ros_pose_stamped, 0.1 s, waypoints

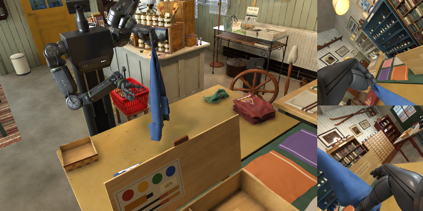R 514 93 315, 80 59 -11, 59 -81 0, 81, tips 12 -10 103, 18 88 105, 3 89 105, -11 90 102, -23 85 87. L 640 139 572, 27 27 -92, -66 -65 -39, 0, tips 10 -40 103, 18 -38 104, 3 -43 106, -11 -38 102, -23 -40 92. Base. Camera 1544 -347 888, -75 41 -52, 51 85 -8
right_pose: {position: {x: 0.5139, y: 0.0932, z: 0.3153}, orientation: {x: -0.709, y: -0.234, z: -0.633, w: 0.206}}
right_gripper: {position: 0.0806}
right_thumb: {thumb_x: 0.0125, thumb_y: -0.0102, thumb_z: 0.1033}
right_index: {index_x: 0.0176, index_y: 0.0879, index_z: 0.1046}
right_middle: {middle_x: 0.0034, middle_y: 0.0891, middle_z: 0.1055}
right_ring: {ring_x: -0.0106, ring_y: 0.0902, ring_z: 0.1024}
right_little: {little_x: -0.0227, little_y: 0.0851, little_z: 0.0872}
left_pose: {position: {x: 0.6403, y: 0.1395, z: 0.5724}, orientation: {x: -0.904, y: 0.379, z: -0.075, w: 0.183}}
left_gripper: {position: 0.0000}
left_thumb: {thumb_x: 0.0101, thumb_y: -0.0397, thumb_z: 0.1029}
left_index: {index_x: 0.0177, index_y: -0.0376, index_z: 0.1039}
left_middle: {middle_x: 0.0033, middle_y: -0.0427, middle_z: 0.1058}
left_ring: {ring_x: -0.0105, ring_y: -0.0385, ring_z: 0.1024}
left_little: {little_x: -0.0230, little_y: -0.0401, little_z: 0.0921}
base: {forward: 0.0000, left: 0.0000, turn_left: 0.000}

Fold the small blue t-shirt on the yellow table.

right_pose: {position: {x: 0.5278, y: 0.1115, z: 0.3154}, orientation: {x: -0.709, y: -0.217, z: -0.642, w: 0.196}}
right_gripper: {position: 0.0801}
right_thumb: {thumb_x: 0.0125, thumb_y: -0.0105, thumb_z: 0.1035}
right_index: {index_x: 0.0176, index_y: 0.0896, index_z: 0.1044}
right_middle: {middle_x: 0.0034, middle_y: 0.0893, middle_z: 0.1054}
right_ring: {ring_x: -0.0105, ring_y: 0.0902, ring_z: 0.1024}
right_little: {little_x: -0.0233, little_y: 0.0878, little_z: 0.0855}
left_pose: {position: {x: 0.6404, y: 0.1388, z: 0.5724}, orientation: {x: -0.901, y: 0.386, z: -0.076, w: 0.184}}
left_thumb: {thumb_x: 0.0192, thumb_y: -0.0737, thumb_z: 0.0780}
left_index: {index_x: 0.0151, index_y: -0.0193, index_z: 0.0923}
left_middle: {middle_x: 0.0049, middle_y: -0.0302, middle_z: 0.0985}
left_ring: {ring_x: -0.0105, ring_y: -0.0391, ring_z: 0.1022}
base: {forward: -0.0005, left: -0.0002, turn_left: 0.000}
